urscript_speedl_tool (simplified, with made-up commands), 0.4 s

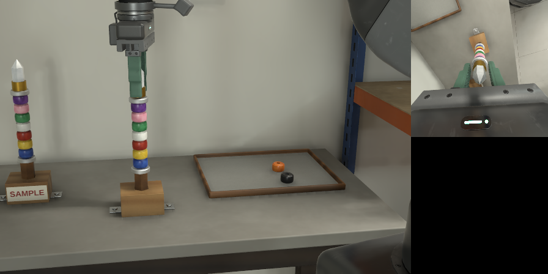R -120 226 983, 0 100 0, -7 0 -100, 36. Camera 465, 0 31 95, 100 0 0

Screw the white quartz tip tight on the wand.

speedl(in_tool([-0.002, -0.001, 0.000, 0.01, -0.01, -2.06]), a=5)
rq_move(172)
